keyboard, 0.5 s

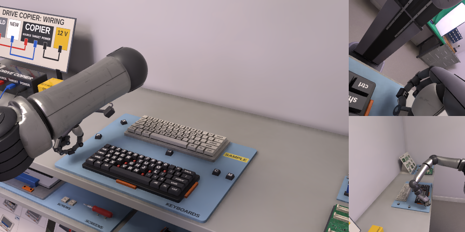R -298 633 955, -1 100 0, -79 -1 -61, 5, tips 15 25 91, 15 50 92, 5 36 57, -8 34 51. Base. Camera 671, -1 48 88, 100 2 0

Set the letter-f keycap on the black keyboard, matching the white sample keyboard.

> d28 r9 s6 q36 x5 middle 0 1 -2 ring 0 1 -3
